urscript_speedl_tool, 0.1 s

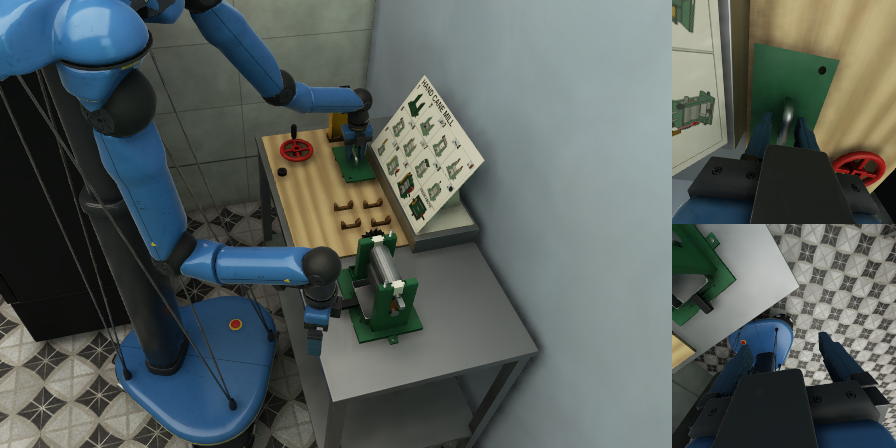R 21 1032 636, 0 100 0, -12 0 -99, 94. L 132 1193 1418, 0 100 0, -96 0 -27, 34. Base. Camera 1253, 4 73 68, 100 -6 0

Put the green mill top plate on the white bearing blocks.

speedl(in_tool([0.000, 0.000, 0.000, 0.00, 0.00, 0.00]), a=5) # right
rq_move(0) # right
speedl(in_tool([-0.003, 0.000, 0.005, 0.00, 0.00, 0.00]), a=5) # left
rq_move(254) # left
set_base([0.000, 0.000, 0.00])
